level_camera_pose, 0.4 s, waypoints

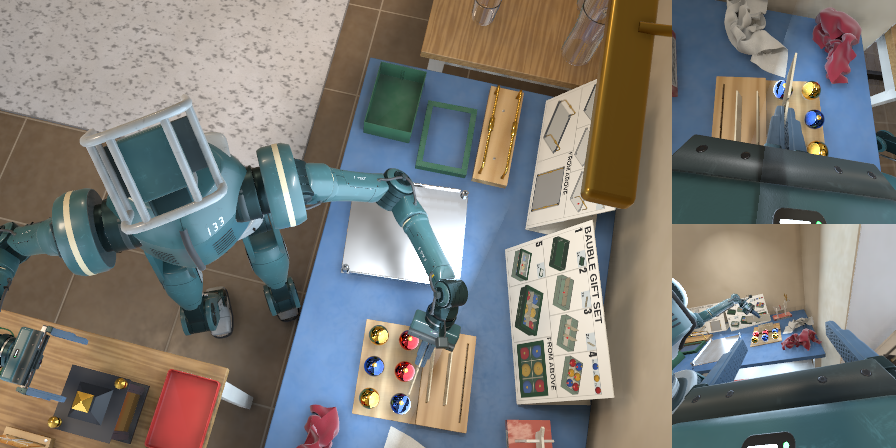R -554 1395 155, 97 7 -25, -24 -6 -97, 110. L 198 1621 201, -25 75 -61, -92 0 38, 2. Base. Camera 1802, 0 95 32, 100 0 0
R362849289597507475476494403110 L549905300475575439408500538002 B500500500

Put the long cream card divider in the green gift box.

L515901315459575447420499560000
